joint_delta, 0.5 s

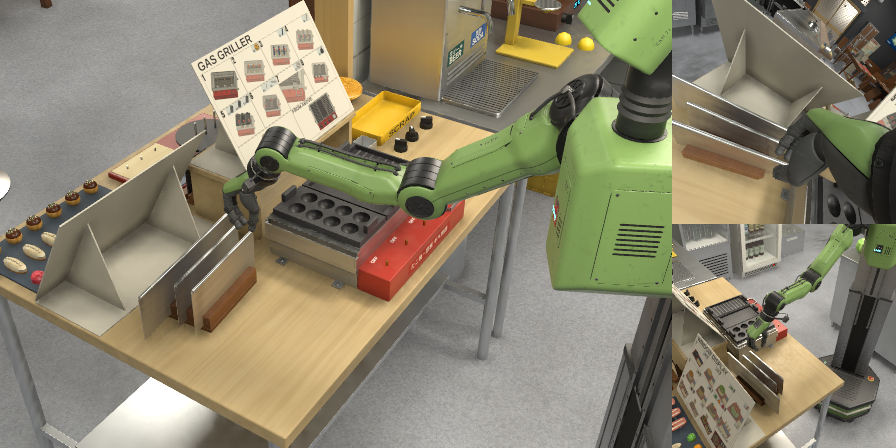R joints 42 18 59 -74 24, 665 -364 999, -9 4 -100, 83 -54 -10, 15, tips 15 32 125, 24 61 126, 6 62 125, -10 40 66. Torso joints 847. Base. Camera 346 961 2008, 8 -80 -60, -99 -10 0

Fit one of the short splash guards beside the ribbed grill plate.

R510448428638418501t499499500i500500500m500500500r500500500 B500500500
